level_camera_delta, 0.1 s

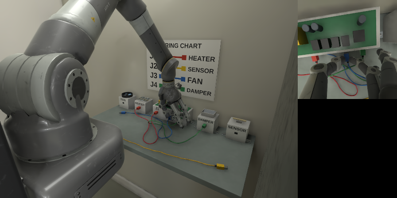R 103 410 832, 7 99 11, 69 3 -72, 9, tips 0 -18 175, 30 95 177, 0 14 177, -30 95 176. Base. Camera 467, -1 35 94, 100 2 0

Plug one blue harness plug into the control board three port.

R502500504500500500491t500526487i500500500m500464480r500500500 B500500500
